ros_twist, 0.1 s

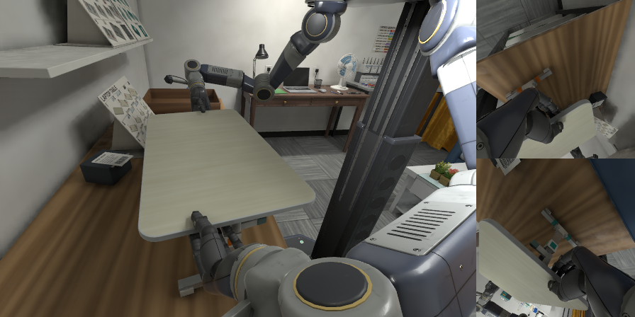R 477 -215 1041, -14 99 3, 4 3 -100, 10, tips 15 36 124, 21 61 125, 4 60 125, -12 60 121, -28 56 109. L 550 283 1041, 24 -97 5, -4 4 100, 8, tips 15 -36 124, 21 -57 125, 5 -61 125, -13 -60 121, -28 -58 109. Base. Camera 566 520 1298, -26 -82 -51, -96 27 5

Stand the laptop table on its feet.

right_twist: {linear: {x: -0.012, y: -0.007, z: -0.021}, angular: {x: 0.00, y: 0.00, z: 0.00}}
right_gripper: {position: 0.000}
right_thumb: {thumb_x: 0.000, thumb_y: 0.000, thumb_z: 0.000}
right_index: {index_x: 0.000, index_y: 0.000, index_z: 0.000}
right_middle: {middle_x: 0.000, middle_y: 0.000, middle_z: 0.000}
right_ring: {ring_x: 0.000, ring_y: 0.000, ring_z: 0.000}
right_little: {little_x: 0.000, little_y: 0.000, little_z: 0.000}
left_twist: {linear: {x: -0.005, y: 0.005, z: -0.021}, angular: {x: 0.03, y: -0.06, z: -0.07}}
left_gripper: {position: 0.000}
left_thumb: {thumb_x: 0.000, thumb_y: 0.000, thumb_z: 0.000}
left_index: {index_x: 0.000, index_y: 0.000, index_z: 0.000}
left_middle: {middle_x: 0.000, middle_y: 0.000, middle_z: 0.000}
left_ring: {ring_x: 0.000, ring_y: 0.000, ring_z: 0.000}
left_little: {little_x: 0.000, little_y: 0.000, little_z: 0.000}
cmd_vel: {linear: {x: 0.000, y: 0.000}, angular: {z: 0.00}}
